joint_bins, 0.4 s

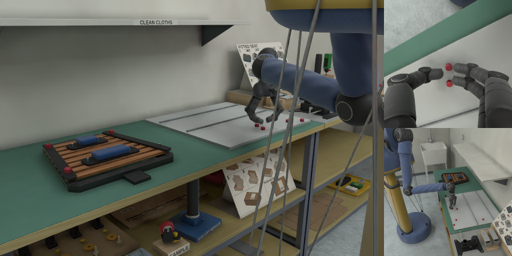R joints -15 3 48 111 47 -108 -123, 251 -683 805, 0 0 -100, 85 53 0, 18, tips 0 -21 158, 15 19 160, -15 19 160. Torso joints 925. Base. Camera 82 763 1199, 30 -91 -28, -95 -32 0

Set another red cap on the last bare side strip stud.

134 123 132 120 128 138 121 30 128 128 128 128 128 128 128 128 128 128 128 128 128
